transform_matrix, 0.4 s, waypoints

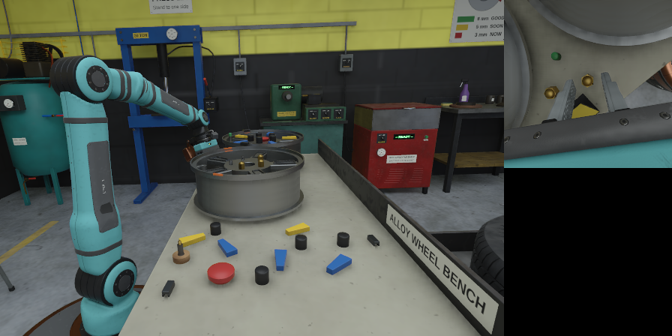R 621 -8 67, 0 -34 -94, -100 0 0, 39. Base. Camera -382 -809 435, 82 49 -28, 51 -86 -3
matrix: -0.004 -1.000 -0.002 0.621 -0.939 0.004 -0.343 -0.008 0.343 0.000 -0.939 0.067; gripper: 0.039
base: 0.000 0.000 0.000

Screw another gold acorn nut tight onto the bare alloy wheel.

matrix: -0.099 -0.994 -0.039 0.626 -0.934 0.106 -0.342 -0.006 0.344 0.003 -0.939 0.018
